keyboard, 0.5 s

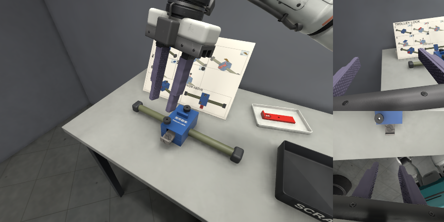R -8 216 269, -22 96 -15, 71 5 -71, 44. L -430 196 253, 54 7 84, 84 -3 -54, 128. Base. Camera 1253, 0 68 73, 100 0 0

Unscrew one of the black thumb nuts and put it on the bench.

R> d6 f63 w72 i2 e46 l14
